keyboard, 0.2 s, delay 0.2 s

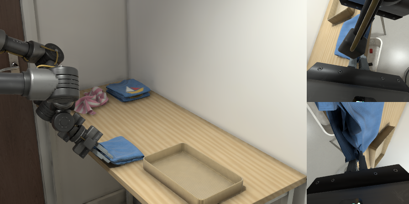R -164 825 1357, 74 68 -4, 62 -65 44, 7. L -239 825 1467, 77 61 -19, -62 65 -43, 7. Base. Camera 867, 0 41 91, 100 0 0

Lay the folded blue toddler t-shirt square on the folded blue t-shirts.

R> d4 r18 w2 k2 j2 x2 L> d4 r19 w3 k2 j3 x1
